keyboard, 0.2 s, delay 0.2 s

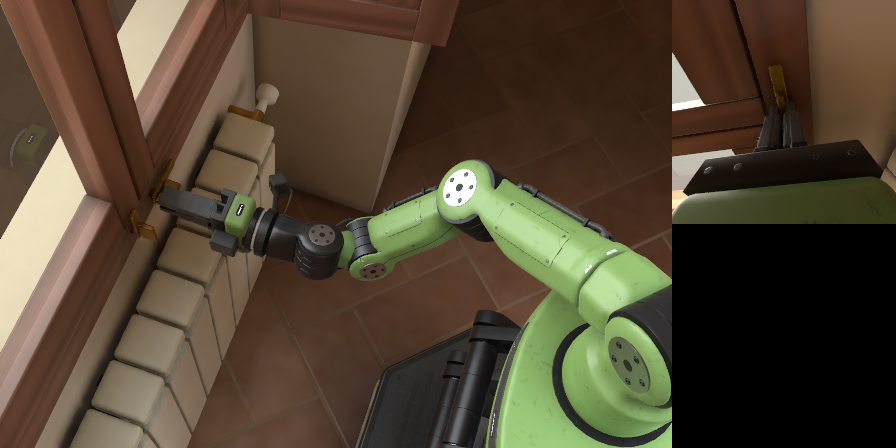R -164 1084 526, -95 0 32, 0 100 1, 8. Camera 1826, 6 91 42, 100 -7 0

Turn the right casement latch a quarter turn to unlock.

> z39
